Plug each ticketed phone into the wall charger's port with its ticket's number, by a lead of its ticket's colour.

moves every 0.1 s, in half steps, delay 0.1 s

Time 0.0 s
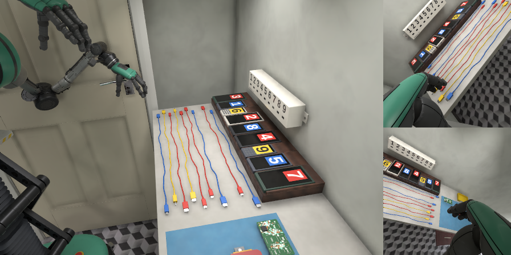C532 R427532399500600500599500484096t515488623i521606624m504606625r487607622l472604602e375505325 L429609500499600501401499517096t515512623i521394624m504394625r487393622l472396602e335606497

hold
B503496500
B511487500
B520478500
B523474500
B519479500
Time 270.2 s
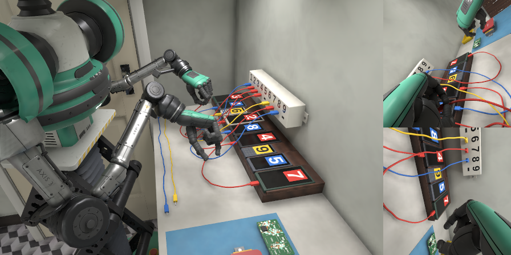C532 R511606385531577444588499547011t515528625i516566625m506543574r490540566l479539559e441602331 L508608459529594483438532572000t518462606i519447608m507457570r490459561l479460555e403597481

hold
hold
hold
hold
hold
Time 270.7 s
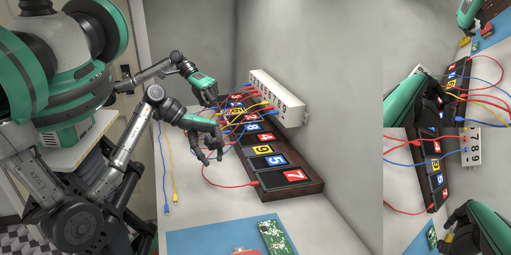C532 R511606381529577443590499543011t515528625i516566625m506543574r490540566l479539559e439602330 L512608455528594481441532574000t518462606i519447608m507457570r490459561l479460555e408597481

hold
L498504528504504501500
L493510561510508504500
L489516588516512504500
L488520601516514504500
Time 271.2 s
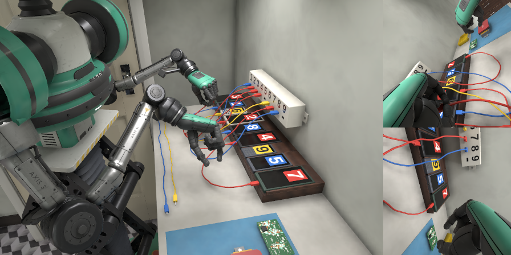C532 R512606381529577443590499543011t515528625i516566625m506543574r490540566l479539559e439602330 L511609461527595484443529577000t518462606i519447608m507457570r490459561l479460555e408596484

L487522608517514505500
L487520608519514506500
L487520608520514505500m500500499
L487520608519514504500
L489524607516516506500
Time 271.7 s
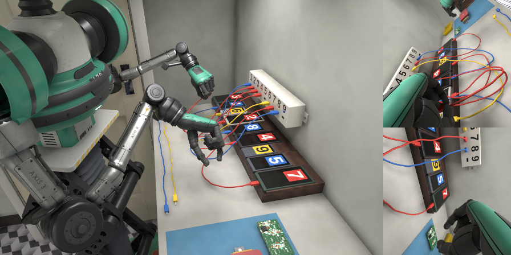C532 R512606381529577443590499543011t515528625i516566625m506543574r490540566l479539559e439602330 L508614490522597496453514587000t518462606i519447608m507457570r490459561l479460555e411589495

L491528601513516509500m500500501r500500501
L499538589506514514500l500500501
L504550575498512520500
L509556558490512526500
L512558543486510527500
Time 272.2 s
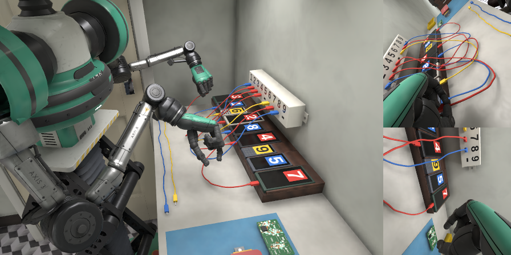C532 R511606381529577443590499543011t515528625i516566625m506543574r490540566l479539559e439602330 L507623515512599500465504593000t518462606i519447608m507457570r490459562l479460556e421582506

L511552532487508523500
L508540521488504519500
L505522510493502510500
hold
hold
